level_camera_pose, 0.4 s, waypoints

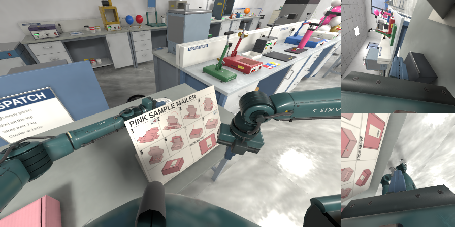R 198 397 227, 0 100 -1, 95 0 -32, 0. L -42 413 533, 66 20 73, -14 98 -15, 0. Base. Head -6 42. Camera 1359, 0 67 74, 100 0 0
R549599307500600499595500468000 L489603383566520573486598485000 B500500500 E500500

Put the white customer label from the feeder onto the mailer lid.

L488596381565525572483597482000
